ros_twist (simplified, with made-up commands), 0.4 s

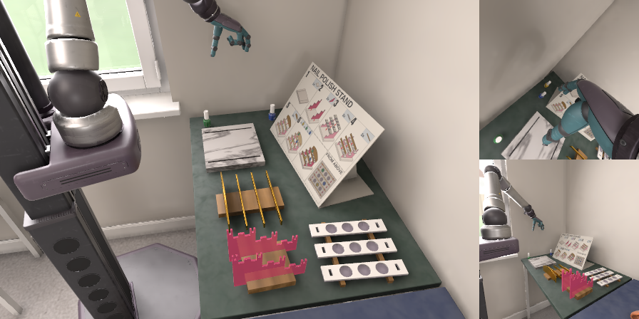R 518 284 1083, 0 0 -100, 100 0 0, 96, tips 15 -12 123, 24 104 125, 6 106 125, -10 40 70, -22 39 62. Base. Camera 156 -725 1544, 27 70 -67, 93 -38 -3

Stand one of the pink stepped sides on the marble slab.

twist: {linear: {x: -0.051, y: -0.164, z: 0.009}, angular: {x: 0.00, y: 0.00, z: -0.45}}
gripper: {position: 0.059}
thumb: {thumb_x: 0.000, thumb_y: 0.043, thumb_z: 0.002}
index: {index_x: 0.000, index_y: -0.046, index_z: 0.002}
middle: {middle_x: 0.000, middle_y: -0.043, middle_z: 0.000}
ring: {ring_x: 0.000, ring_y: 0.001, ring_z: -0.004}
little: {little_x: 0.002, little_y: 0.001, little_z: -0.004}
cmd_vel: {linear: {x: 0.000, y: 0.000}, angular: {z: 0.000}}
